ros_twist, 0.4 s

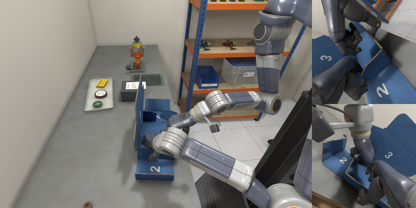R 441 46 54, 21 3 -98, 97 11 21, 28, tips 16 17 106, 16 77 108, 6 44 74, -10 40 66, -21 39 60. L 531 105 28, 40 7 -92, -10 99 3, 0, tips 15 -34 106, 20 -49 106, 7 -45 58, -10 -42 56, -22 -42 51. Base. Camera 487 532 616, 4 -79 -61, -100 -6 1

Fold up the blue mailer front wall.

right_twist: {linear: {x: 0.048, y: -0.005, z: 0.011}, angular: {x: 0.00, y: 0.00, z: -0.22}}
right_gripper: {position: 0.026}
right_thumb: {thumb_x: 0.000, thumb_y: 0.000, thumb_z: 0.000}
right_index: {index_x: 0.000, index_y: 0.000, index_z: 0.000}
right_middle: {middle_x: 0.000, middle_y: 0.000, middle_z: 0.000}
right_ring: {ring_x: 0.000, ring_y: 0.000, ring_z: 0.000}
right_little: {little_x: 0.000, little_y: 0.000, little_z: 0.000}
left_twist: {linear: {x: 0.000, y: 0.000, z: 0.000}, angular: {x: 0.00, y: 0.00, z: 0.00}}
left_gripper: {position: 0.000}
left_thumb: {thumb_x: 0.000, thumb_y: 0.000, thumb_z: 0.000}
left_index: {index_x: 0.000, index_y: 0.000, index_z: 0.000}
left_middle: {middle_x: 0.000, middle_y: 0.000, middle_z: 0.000}
left_ring: {ring_x: 0.000, ring_y: 0.000, ring_z: 0.000}
left_little: {little_x: 0.000, little_y: 0.000, little_z: 0.000}
cmd_vel: {linear: {x: 0.000, y: 0.000}, angular: {z: 0.000}}
